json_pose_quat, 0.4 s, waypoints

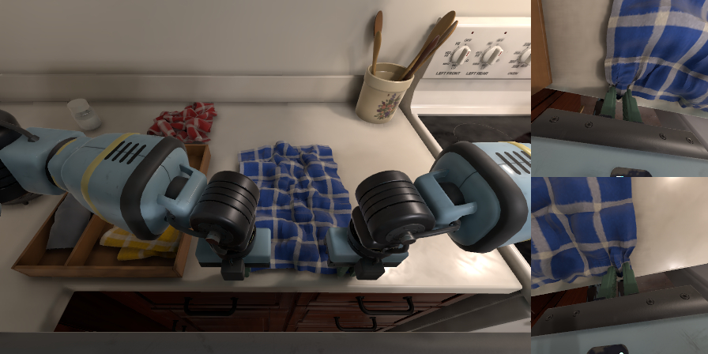R 316 -155 928, -1 0 -100, 0 -100 0, 12. L 314 48 928, -1 0 -100, -1 -100 0, 12. Base. Head 0 49. Camera 158 0 1374, 66 0 -75, 0 -100 0
{"right": {"position": [0.316, -0.155, 0.928], "rotation": [0.000, -1.000, 0.002, 0.004], "gripper": 0.012}, "left": {"position": [0.314, 0.048, 0.928], "rotation": [0.001, -1.000, 0.004, 0.004], "gripper": 0.012}, "base": [0.000, 0.000, 0.000], "head": [0.000, 0.849]}

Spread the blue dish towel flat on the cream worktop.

{"right": {"position": [0.315, -0.163, 0.928], "rotation": [-0.004, -1.000, 0.002, 0.004], "gripper": 0.025}, "left": {"position": [0.315, 0.057, 0.927], "rotation": [0.005, -1.000, 0.004, 0.004], "gripper": 0.025}}
